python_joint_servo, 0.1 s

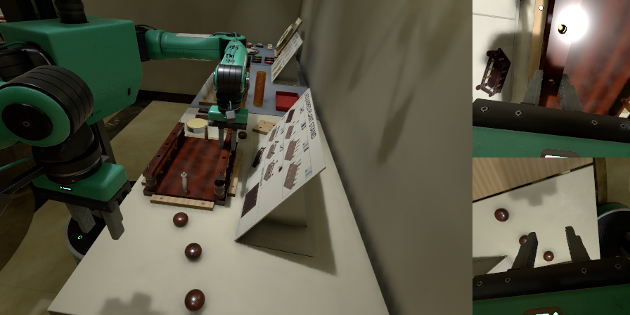R joints 102 68 -90 97 -84 100 -71, 567 -456 188, 0 0 -100, -99 -17 0, 43. L joints 93 13 -91 85 93 -90 -3, 602 -26 105, 0 0 -100, -96 -26 0, 26. Torso joints 535. Base. Camera 844 -610 514, -28 76 -58, 93 37 5
right.servo_j([1.786, 1.188, -1.578, 1.684, -1.471, 1.747, -1.234])
right.gripper.move(0.043)
left.servo_j([1.621, 0.228, -1.583, 1.483, 1.618, -1.571, -0.050])
left.gripper.move(0.026)
torso.move(0.535)
base.move(0.000, 0.000, 0.000)

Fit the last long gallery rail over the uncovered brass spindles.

right.servo_j([1.786, 1.187, -1.578, 1.684, -1.471, 1.747, -1.234])
left.servo_j([1.620, 0.231, -1.583, 1.481, 1.616, -1.570, -0.053])
left.gripper.move(0.000)
